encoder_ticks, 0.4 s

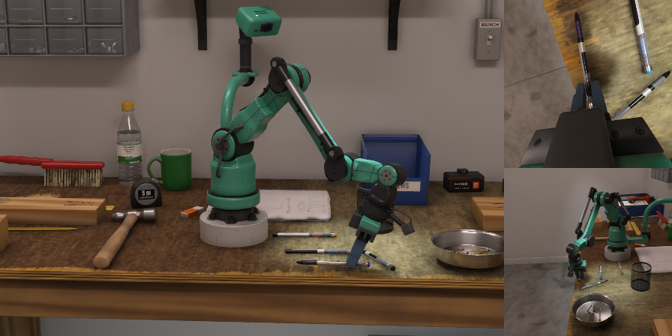R joints 34 45 140 -9 110 152, 242 -195 906, -37 6 -93, 13 99 1, 9. Camera 167 -1687 1456, -7 97 -24, 100 7 -1
2431,2564,3640,1941,3301,3780,9

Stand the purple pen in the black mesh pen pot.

2412,2272,3488,2040,3169,3751,0
